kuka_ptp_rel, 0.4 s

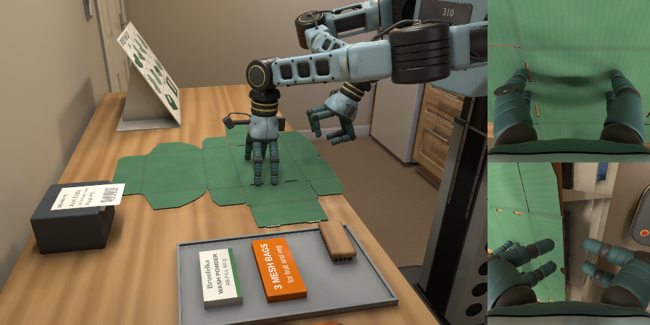R joints 78 26 -104 129 -140 91 107, 380 -37 897, 50 0 -86, -86 0 -50, 34, tips 19 -25 110, 19 25 110, -19 25 110, -19 -25 110. L joints 88 17 -103 67 -89 74 -40, 569 80 894, 7 0 -100, -1 -100 0, 112, tips 19 66 131, 19 -66 131, -19 -69 129, -19 69 130. Torso joints 711. Base. Camera 738 911 1322, -14 -89 -44, -99 16 -2

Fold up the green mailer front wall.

R: PTP_REL {A1 -0.06, A2 -0.21, A3 0.05, A4 -0.21, A5 0.03, A6 0.02, A7 -0.01}
L: PTP_REL {A1 -0.03, A2 1.28, A3 0.30, A4 2.52, A5 1.09, A6 1.26, A7 0.93}
L: SET_middle({middle_x 0.0, middle_y 2.8, middle_z 1.2})
L: SET_ring({ring_x 0.0, ring_y -2.2, ring_z 0.7})
